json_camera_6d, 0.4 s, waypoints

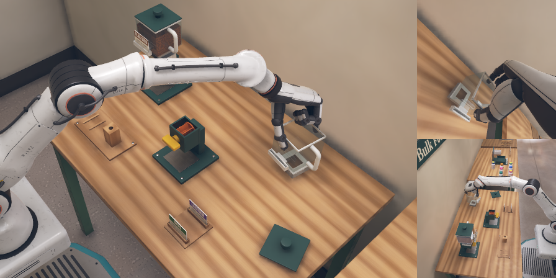R 255 -11 1384, 23 86 45, 84 -41 37, 62, tips 22 11 177, 21 126 178, 9 62 96, -14 57 86, -30 57 77. Base. Camera 1169, 1 -66 -75
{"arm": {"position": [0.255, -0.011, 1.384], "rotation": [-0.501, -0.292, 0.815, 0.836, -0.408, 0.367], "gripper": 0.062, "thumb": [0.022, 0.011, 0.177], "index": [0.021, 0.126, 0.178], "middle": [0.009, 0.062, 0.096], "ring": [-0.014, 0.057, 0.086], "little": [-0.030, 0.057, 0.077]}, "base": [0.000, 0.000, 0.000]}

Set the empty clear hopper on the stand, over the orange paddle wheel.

{"arm": {"position": [0.255, -0.014, 1.381], "rotation": [-0.501, -0.292, 0.815, 0.836, -0.408, 0.368], "gripper": 0.047, "thumb": [0.022, 0.031, 0.175], "index": [0.022, 0.106, 0.178], "middle": [0.009, 0.063, 0.090], "ring": [-0.015, 0.058, 0.080], "little": [-0.030, 0.058, 0.073]}, "base": [0.000, 0.000, 0.000]}
